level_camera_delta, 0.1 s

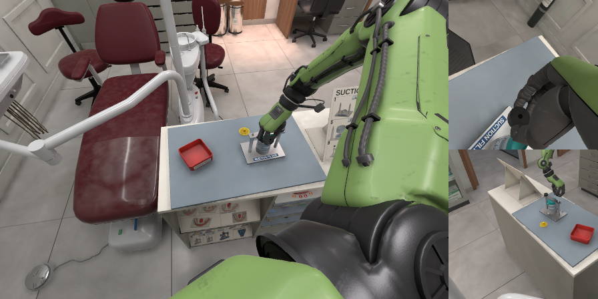R 168 561 455, 5 100 6, -86 8 -50, 18, tips 15 30 123, 24 64 125, 5 62 124, -11 43 55. Base. Camera 715, 0 81 59, 100 0 0

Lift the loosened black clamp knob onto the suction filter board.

R506515489499518500485t502516495i498489496m500495498r500500500
